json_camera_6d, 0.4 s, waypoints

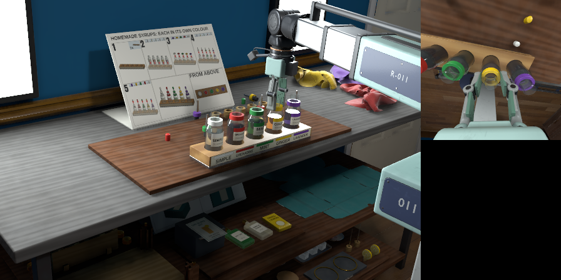R 186 -105 1438, -5 92 39, 62 -28 74, 37. Base. Camera 588, 5 -92 -39
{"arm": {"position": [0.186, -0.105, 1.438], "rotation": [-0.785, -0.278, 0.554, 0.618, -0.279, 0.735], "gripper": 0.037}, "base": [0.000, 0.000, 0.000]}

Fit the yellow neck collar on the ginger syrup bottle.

{"arm": {"position": [0.186, -0.102, 1.439], "rotation": [-0.785, -0.276, 0.554, 0.617, -0.279, 0.736], "gripper": 0.053}, "base": [0.000, 0.000, 0.000]}
